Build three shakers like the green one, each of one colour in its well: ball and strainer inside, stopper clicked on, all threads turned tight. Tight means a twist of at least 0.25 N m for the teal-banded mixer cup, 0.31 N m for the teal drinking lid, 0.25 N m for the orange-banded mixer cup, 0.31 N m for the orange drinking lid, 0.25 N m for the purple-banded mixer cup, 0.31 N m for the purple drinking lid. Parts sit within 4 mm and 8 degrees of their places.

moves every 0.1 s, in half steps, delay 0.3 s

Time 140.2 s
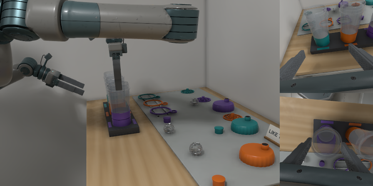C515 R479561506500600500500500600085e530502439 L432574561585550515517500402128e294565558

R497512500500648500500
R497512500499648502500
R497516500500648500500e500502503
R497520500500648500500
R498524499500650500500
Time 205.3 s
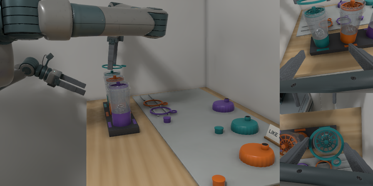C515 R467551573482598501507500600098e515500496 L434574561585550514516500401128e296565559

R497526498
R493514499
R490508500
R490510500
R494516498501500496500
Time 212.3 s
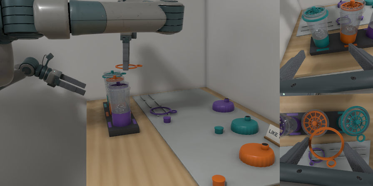C515 R481549546490600500494499600099e526497471 L434574561585550514516500401128e296565559

R486506492
hold
hold
hold
R498516499
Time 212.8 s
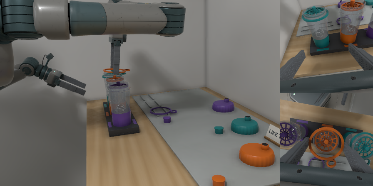C515 R473551540488599497481500598099e526498471 L434574561585550514516500401128e296565559

R498532499
R500536497
R498526499
R494514498
R490508497
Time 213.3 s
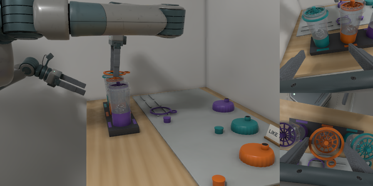C515 R473556540487599497480500598099e526500470 L434574561585550514516500401128e296565559

R490510497501500498500
R494516498501500496500
R498520499504500485500
R500520500506500476500e494500521
R498518499506500479500e492496524
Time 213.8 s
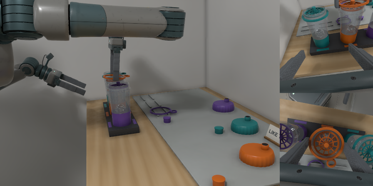C515 R472559539488599497481500598099e526501470 L434574561585550514516500401128e296565559

R498516499503500487500e495498516
Re498506506
hold
hold
R498500499
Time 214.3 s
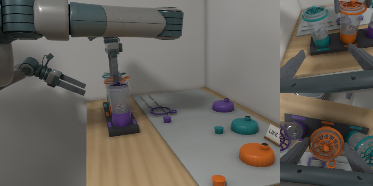C515 R472563540500600500480500598099e525502473 L434574561585550514516500401128e296565559

hold
hold
R497500500500500500511
hold
hold
R497498498
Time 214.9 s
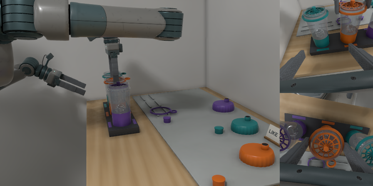C515 R473563539500600500481500598102e525502473 L434574561585550514516500401128e296565559

R497486498
R497466498
R510438500500508500500
R530414501500520500500
R564430502500538500506
R603484504500552500500
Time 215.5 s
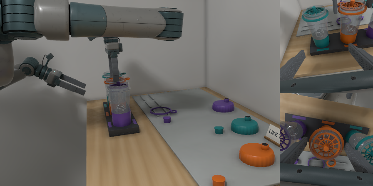C515 R473562539500600500481500598110e525502474 L434574561585550514516500401128e296565559

R629544504500564500500
R639586504501568498500e513522437
R636608504501570498500
R629618504501570498500
R619626504501570498500
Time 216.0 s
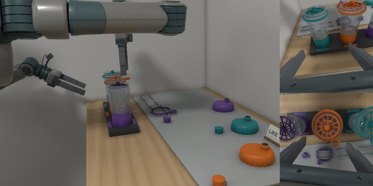C515 R487554540499600500508501600116e527498466 L434574561585550514516500401128e296565559

R607632502500568497500
R586622501500558497500
R557598501502546497500
R532566502502530497500
R511534499
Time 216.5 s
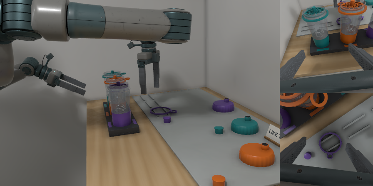C515 R516581541499600499559501581116e528507458 L434574561585550514516500401128e296565559

hold
R498502499
hold
hold
R497514500
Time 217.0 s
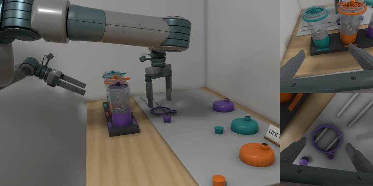C515 R522592541499600500572500569116e528510457 L434574561585550514516500401128e296565559

R497532500
R497546500
R496548499
R496538499
R498522499
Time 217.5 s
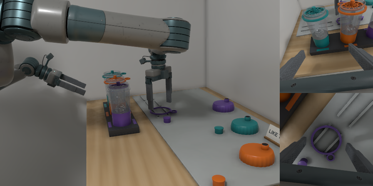C515 R522596541500600500572500570116e527511458 L434574561585550514516500401128e296565559

R498510499
R498502499500500500479
hold
hold
hold
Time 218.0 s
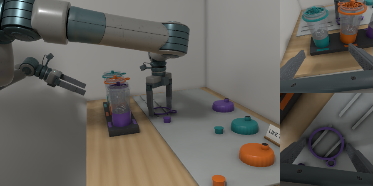C515 R522602542500600500572500570111e527514459 L434574561585550514516500401128e296565559

R498494499
R498478499500498500500
R497454498500494500500
R492416497502480501500
R486382492503466502500e512450481
R475356483504454505500
R465346470504450505500
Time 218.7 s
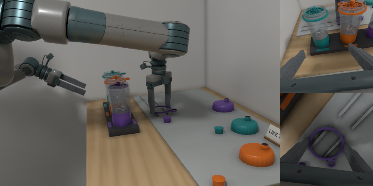C515 R522600542499600500571500570099e527513458 L434574561585550514516500401128e296565559

R448348457502446507500
R433356446502446507500
R416372429499444507500
R401390418499444507500
R388414406499444507500
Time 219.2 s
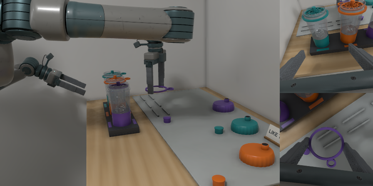C515 R516569537496600503543499590099e530500449 L434574561585550514516500401128e295565559

R380436397499446507500
R377462394498446509500
R382486398497450508500
R404506418497460508500e500496477
R432518444498470506500e500498487
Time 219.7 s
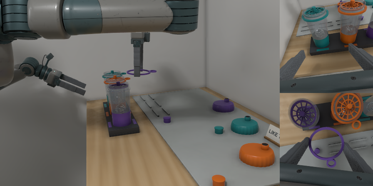C515 R495550519492600502505499600099e531494439 L434574561585550514516500401128e295565559

R461516469
hold
R492502494499498502500
hold
hold
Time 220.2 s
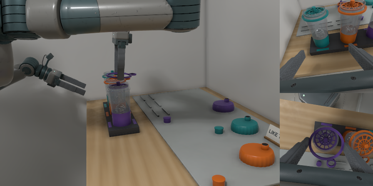C515 R479551506488599498481500598099e530494436 L434574561585550514516500401128e296565559

R498516499
R500530500
R500534500
R498526499
R494514498
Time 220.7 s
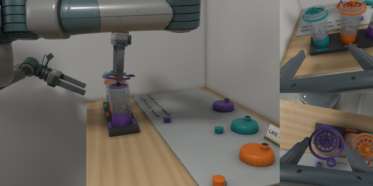C515 R479553506488599497481500598099e530495435 L434574561585550514516500401128e296565559

R490508497
R490510497501500498500
R493516499501500496500
R498520499504500485500
R500522500506500476500
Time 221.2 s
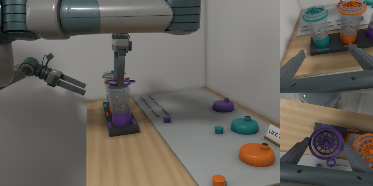C515 R478558506488599497481500598099e530496435 L434574561585550514516500401128e296565559

R500520500504500478500
R498516499
R498510499
hold
hold
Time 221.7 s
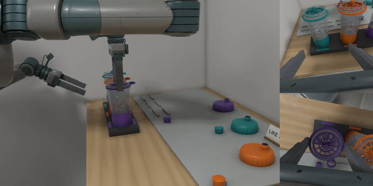C515 R479562506499600500481500598099e530498439 L434574561585550514516500401128e296565559

hold
hold
R496498499500500500511
hold
hold
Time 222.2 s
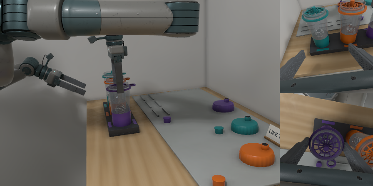C515 R479563506500600500481500598099e530498439 L434574561585550514516500401128e296565559

hold
R498488499
R498472499
R508450496501512498500
R525430491500534500500
R555434485500568500500
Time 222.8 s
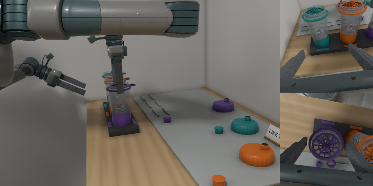C515 R478563506499600500481500598110e530498439 L434574561585550514516500401128e296565559

R588460478500600500500
R613492472500624500500
R626514469500634500500
R630526467500638500504
R630530467500640497500
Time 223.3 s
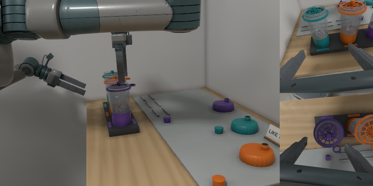C515 R489552504499600500522500598110e530493427 L434574561585550514516500401128e296565559

R629534468500640497500
R629536468500640497500
R629538468500640497500
R629538468500640497500
R629538468500640497500
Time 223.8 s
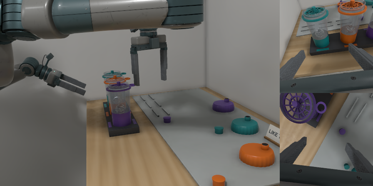C515 R513557498499600500590501543114e527491414 L434574561585550514516500401128e296565559

R627538467500640497500
R626540469500640497500
R626540469500640497500
R626542469500640497500
R627542470500640497500
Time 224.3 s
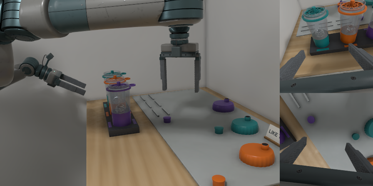C515 R541566491499600500584501446114e525490408 L434574561585550514516500401128e296565559

R626542471500640497500
R626544471500640497500
R623542472500638497500e516524558
R618542472500636497500e516526568
R601536477500618497500e513524568
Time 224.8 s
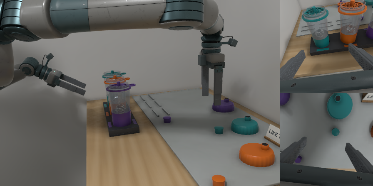C515 R570576483499600500488500401114e527493413 L434574561585550514516500401128e295565559

R579526483500590497500
R550514491500558497500
R524506496500530497500
hold
hold
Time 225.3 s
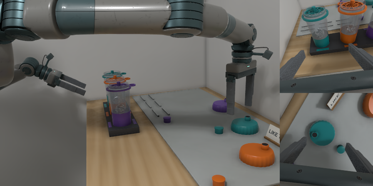C515 R591584478499600500420499440114e529497423 L434574561585550514516500401128e295565559

hold
hold
hold
R497496500
hold
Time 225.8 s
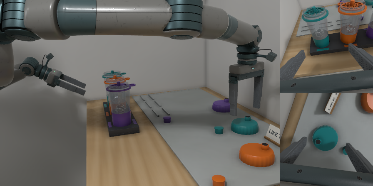C515 R594585478500600500413500451114e529498425 L434574561585550514516500401128e295565559

hold
R498510503
R498526506
R501556506
R500576503
R499578502
R497560498
R497538498
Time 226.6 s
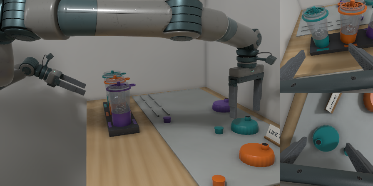C515 R595589479500600500413500451114e529500428 L434574561585550514516500401128e295565559

R497518498
hold
R497500500500500500460
R497498500500500500460
R497498500500500500460
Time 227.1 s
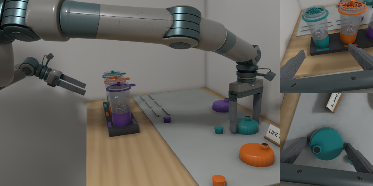C515 R595601479500600500413500451114e529504432 L434574561585550514516500401128e295565559

R497496500500500500490
R496494499500500500490
R493480502500494500490
R487464507500480500500
R461448528500444500500
R429438549502406501500
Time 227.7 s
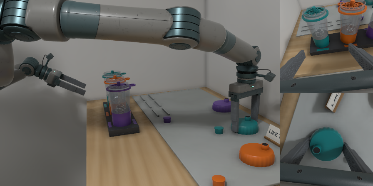C515 R595602479500600500413500451094e529504432 L434574561585550514516500401128e295565559

R406436569502376501500
R393436579502362501500
R388438582500356503500
R388440582500354503500
R388442582499354504500
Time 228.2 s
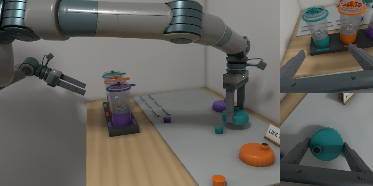C515 R586592486500600500443500418094e529500427 L434574561585550514516500401128e295565559

R387444584499354504500e504494534
R385444583499354504500e504496544
R385444583499352504500e505494555
R386446581498352503500
R387448584499352502500
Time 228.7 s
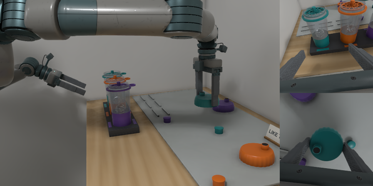C515 R561580506499600499552499415094e530498430 L434574561585550514516500401128e295565559

R388448585499354502500
R388448585499354502500
R387448584497354500500
R387448587498352499500
R387450587498352499500e488492600
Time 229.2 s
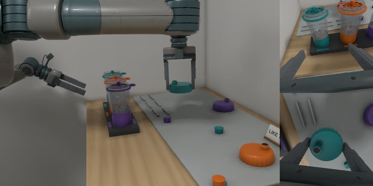C515 R538569524500600497600500505094e530497443 L434574561585550514516500401128e296565559

R387450587498354499500e484490602
R387452587498354499500e480484604
R384452587498354499500
R384454587501352498500
R383454589501352498500
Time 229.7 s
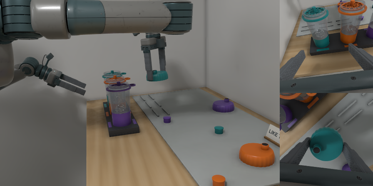C515 R518560541504600497553500585094e529496459 L434574561585550514516500401128e296565559

R383456589501352498500
R383456589501354498500
R382460590503354500500e451480606
R380462589503354500500
R381468588503356500500
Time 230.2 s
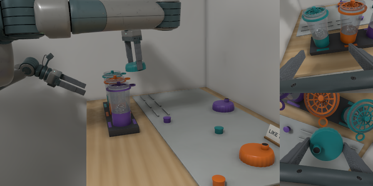C515 R492550562505600504442500582094e522493485 L434574561585550514516500401128e296565559

R386476581503364500500
R408490566503388500500
R436502544504418501500
R464506523504452501500
hold
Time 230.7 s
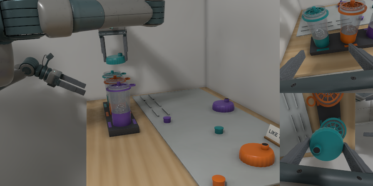C515 R471544579500600507400500502094e512490501 L434574561585550514516500401128e296565559

hold
hold
hold
hold
hold
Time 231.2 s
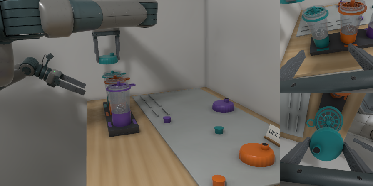C515 R462545585497600508406500466094e508491508 L434574561585550514516500401128e296565559

R500500497
hold
hold
R498498496
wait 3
R515514458498500499500
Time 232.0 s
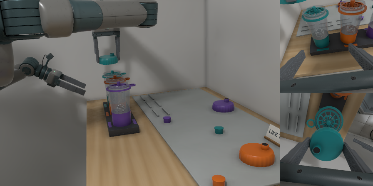C515 R462545585497600508406500465094e508491507 L434574561585550514516500401128e296565559

R527530422
R532544416
R522546436
R511538466
R503528487
R496516502
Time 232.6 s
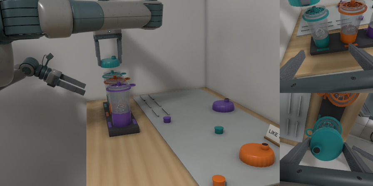C515 R466549576497600508406500465094e513493500 L434574561585550514516500401128e296565559

R494508508
R494506505494500498500
R496506502488500496500
R497510498486500495500
R498514496489504494500
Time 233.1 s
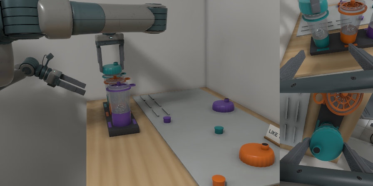C515 R467555573497600507406500465094e515497497 L434574561585550514516500401128e296565559

R498512496494530498500
R500506497498562499500
R500504497500600500500
R500504497500626500500e498502503
R500504500498640499500
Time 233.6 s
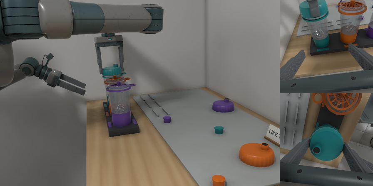C515 R467557573500600500405500470094e512497501 L434574561585550514516500401128e296565559

R500504500498646499500
R498504499500648500500
R500504497500650500500
R500502497500650500500
R500502497500650500500
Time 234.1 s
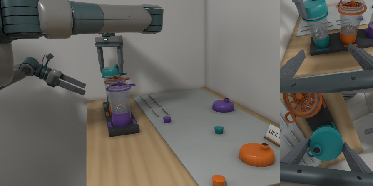C515 R467558573499600500414500552094e512497501 L434574561585550514516500401128e296565559

R498502499498650499500
R498502499498650499500e496504505
R497502498498650499500
R497504498500648500500
R498504496500648500500
